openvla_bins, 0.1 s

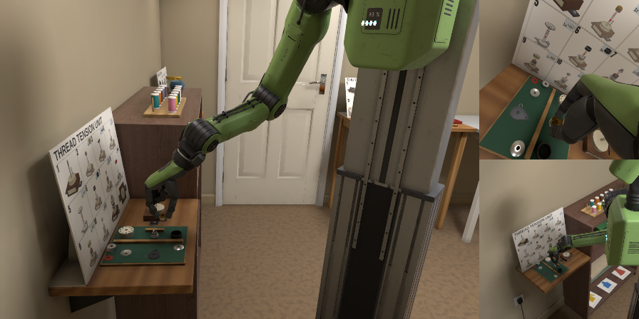R -194 136 874, 0 96 28, -100 1 -2, 5, tips 15 33 124, 16 61 125, 6 45 62, -10 44 56. Base. Camera 516, 4 -94 -34

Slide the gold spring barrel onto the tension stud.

124 120 136 129 141 133 0 128 128 128 128 128 128 128 128 128 128 128 128 128 128 128
